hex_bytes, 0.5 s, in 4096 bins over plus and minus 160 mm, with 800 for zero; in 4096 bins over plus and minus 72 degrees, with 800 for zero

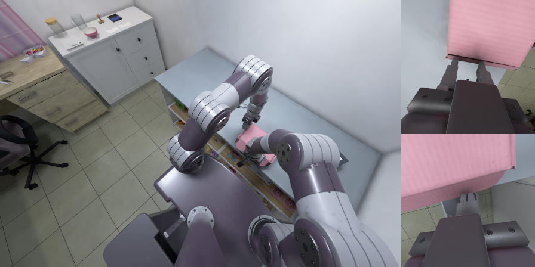R 296 746 202, 28 96 -1, 68 -21 -70, 3. L 284 711 416, 5 100 -4, -68 0 -73, 40. Base. Camera 790, 0 89 45, 100 0 0

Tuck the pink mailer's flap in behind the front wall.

7FC7DB89380084C812ED580080B7F98047FF7FF91E800800800
